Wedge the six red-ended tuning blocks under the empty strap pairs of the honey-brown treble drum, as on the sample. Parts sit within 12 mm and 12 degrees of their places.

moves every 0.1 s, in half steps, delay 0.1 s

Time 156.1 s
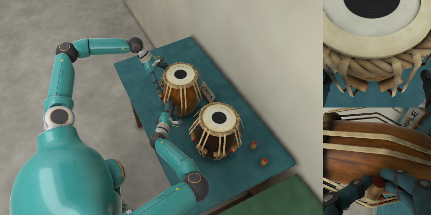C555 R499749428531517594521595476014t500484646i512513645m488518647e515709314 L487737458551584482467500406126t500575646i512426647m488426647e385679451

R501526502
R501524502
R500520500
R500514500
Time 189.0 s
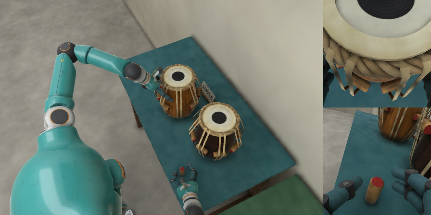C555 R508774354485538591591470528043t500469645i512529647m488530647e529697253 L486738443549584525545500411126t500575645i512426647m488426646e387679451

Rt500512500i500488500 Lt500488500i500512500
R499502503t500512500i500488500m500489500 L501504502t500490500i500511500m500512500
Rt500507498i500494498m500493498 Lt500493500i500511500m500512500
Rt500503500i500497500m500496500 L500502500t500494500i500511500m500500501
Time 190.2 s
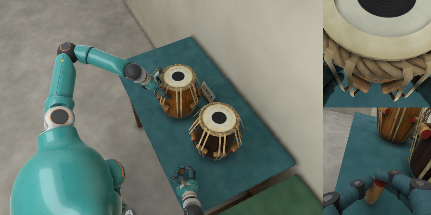C555 R507771355485537592593472526008t500486644i512504642m488519648e529696252 L486739443549584524544500410090t500553646i512449647m488442647e387679451

R474472530512520535500t500504499i500505502m500489496e500520516 L496500517500524500500i500527497
R469476538515524540500t500504499e502532527 L496502524500532500500i500528497
R468478543516528544500t500504499 L498500527497538499500
R468484543515530547500 L500500526497542499500
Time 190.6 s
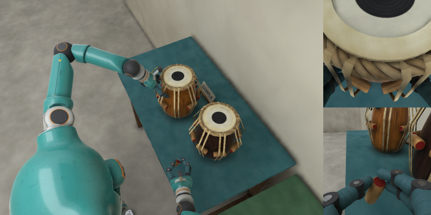C555 R502764361492525596599493510011t500485645i512509644m488518647e529699254 L485739446551584518532501405087t500550645i512449646m488443647e383678450

R473482544517530546500i500501500 L504500526499542498500
R474482546516530544500 L507500524499544498500
R474480546516530544500 L508500521499544498500
R477480547516530544500 L510500520499544498500t500476499i500531498
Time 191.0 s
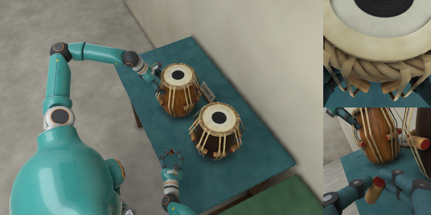C555 R496760371507514599595528490012t500484645i512510644m488518647e529712262 L484739452553585504507501400087t500549645i512447646m488442647e380678450

R478480549515530547500 L509500518499544498500
R480480552515530547500e475560562 L509500515496542498500
R483480553516530544500e470558565 L507500512497536499500
R485480552516532544500 L506500506499528498500
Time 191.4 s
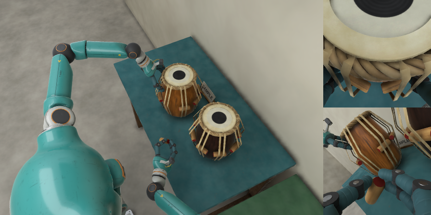C555 R492756381525508596576560475012t500484645i512510644m488518647e524725274 L486739457553584490481500402087t500549645i512447646m488442647e382680451

R487478552514532545500 L504500502499520498500
R490478553514530545500 L503500498497514499500
R493478554516528544500
R494480551513526541500
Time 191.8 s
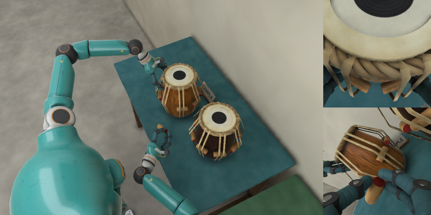C555 R490752393544509589545584469012t500484645i512510644m488518647e515737288 L487739459552584485471501404087t500549645i512448646m488442647e384682451

R496482543510524536500
R497486530508518525500 L500500493
R498492520506512517500
hold
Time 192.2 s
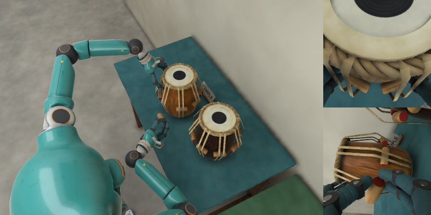C555 R489748402556515581516594471012t500484645i512510644m488518647e506744299 L487739459552584484470501405087t500549646i512448646m488442647e384682451

R501498502501502502500
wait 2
R499500498
hold
R499500498
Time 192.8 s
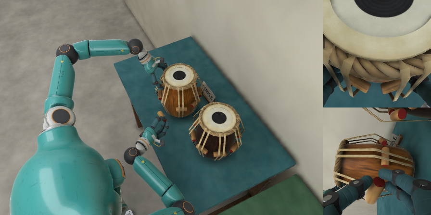C555 R489748403558516580512595472012t500484645i512510644m488518647e504744301 L487739459552584484470500405087t500549646i512448646m488442647e384682451

R497500499
hold
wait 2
R505498504500502500500 Lt500488500i500516500m500512501
R510498508500504500500 L499498494t500499500i500500501m500500501
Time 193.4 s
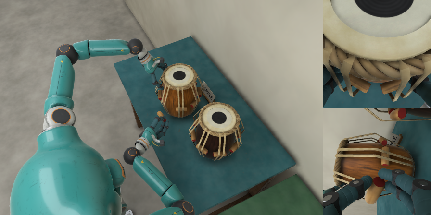C555 R488748403558516580512595472012t500484645i512510644m488518647e504744301 L487739459552584484469500405087t500549646i512448646m488442647e384682451

R516500514500508500500 Lt500502500i500499500m500499500
R518500517501510502500 Lt500503500i500498500m500499500
R515498517501510502500 Lt500504500i500498500m500499500
R512500512500508500500 Lt500510500i500492500m500495500
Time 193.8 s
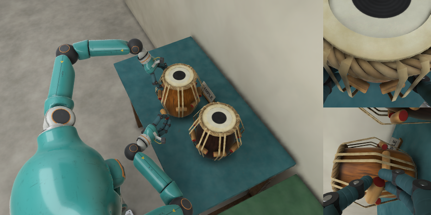C555 R492748407563516576509595472012t500484645i512510644m488518647e502744304 L487738458552584483469500405095t500552646i512443646m488437646e384682451

Lt500519500i500487501m500491501
R503500501 Lt500518501i500483501m500489501
Li500490500m500493500
Li500496500m500498500
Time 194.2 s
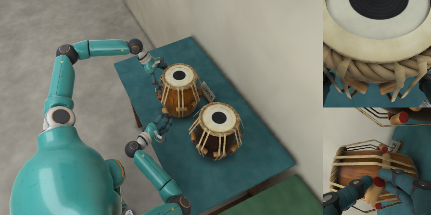C555 R493748407564516575509595472012t500484645i512510644m488518647e501744305 L487738458552584482468500405126t500570646i512427646m488426647e384682451

Lt500504499
Lt500503499
R502500503
R509502511499498498500
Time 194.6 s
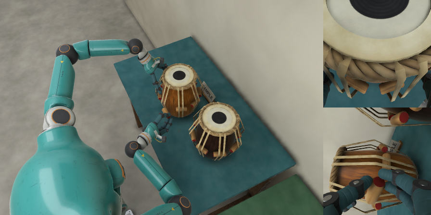C555 R493748408564516575509595472012t500484645i512510644m488518647e501744305 L487739458552584482468500405126t500575646i512426646m488426647e384682451

R518504522497496499500
R526508531496494498500
R525508536496492498500
R517506536497488499500
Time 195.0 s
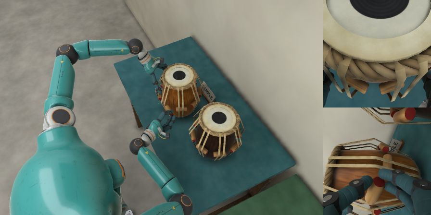C555 R498750414561517577512595470012t500484645i512510644m488518647e503741307 L487739458552584482468500405126t500575645i512426646m488426647e384682451

R508502535499484498500
R500502531500480500500
R494500529500476500500
R492498526500476500500
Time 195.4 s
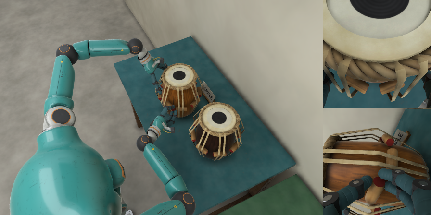C555 R499750420552517584515594471012t500484645i512510644m488518647e505739307 L487739458552584482468500405126t500575645i512426646m488426647e384682451

R489500523500478500500
R488500522500482500500
R488502519500488500500
R491508512500492500500
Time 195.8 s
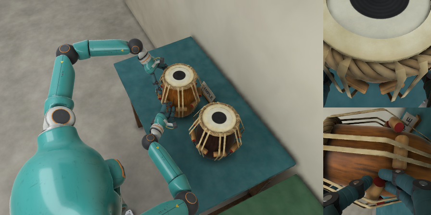C555 R496750426539517591520594473012t500484645i512510644m488518647e508735307 L487738458552584482468500405126t500575645i512426646m488426647e384682451

R494516509
R498522504500502500500
R498526501500506500500
R498524501
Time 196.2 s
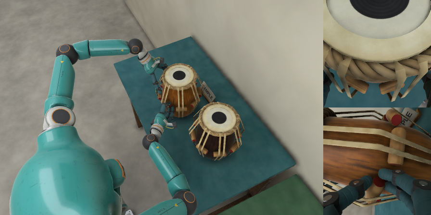C555 R495754427538517591520594474012t500484645i512510644m488518647e506736308 L487739458552584482468500405126t500575645i512426646m488426647e384682451

R500520500
R500516500
R500510500
hold
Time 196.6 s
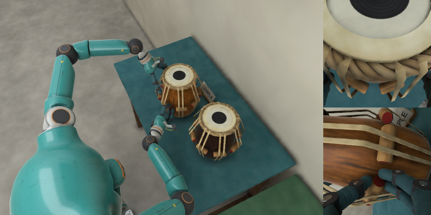C555 R495757427539517590520594474012t500484645i512510644m488517647e504739308 L487738458552584482468500405126t500575645i512426646m488426647e384682451

hold
hold
Rt500503499m500495499 L494490501
R498500497t500501500m500501500 L486478504
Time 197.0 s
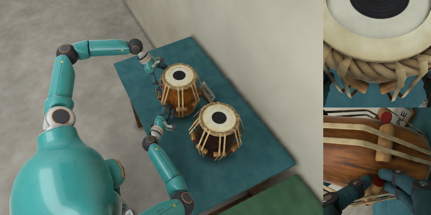C555 R495758427539517590520594474013t500483646i512510644m488517647e504739308 L486738458552584482468500405126t500575645i512426646m488426647e384682451

R494498490t500499500i500502500m500502500 L476460507
R490498483t500497500i500503500m500503500 L469446510
R483494468500502500500t500496500i500505501m500504500 L463432513
R477488451t500491500i500512501m500509500 L463424513
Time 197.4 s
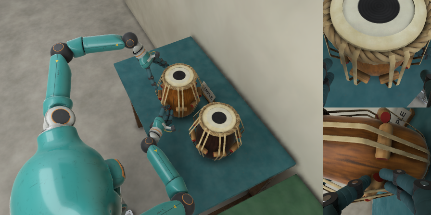C555 R493757425539517590520594473017t500481646i512512644m488519647e504740307 L481729460552584483468500405126t500575645i512426646m488426647e380679450

R465474435t500489500i500515502m500510500 L470418509
R456460428i500514501 L478424506e490474492
R453450430i500509501 L489440505
R455446438 L497458502
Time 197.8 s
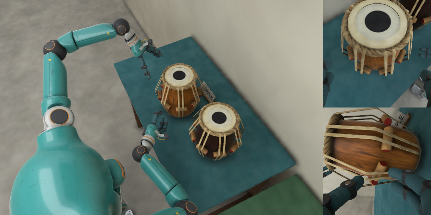C555 R485751411540517590520594473039t500471646i512526646m488529647e507741300 L475712462552584483468500405126t500575645i512426646m488426647e375673448

R464456456 L500482500
R474468473 L500494500
R485482488i500501500
hold
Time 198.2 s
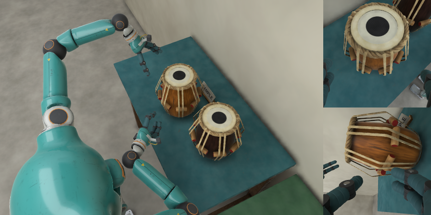C555 R478742402540518590519594473042t500470646i512529647m488530647e508741298 L475709462552584482468500405126t500575645i512426646m488426647e375672448

hold
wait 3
R501502502
hold
hold
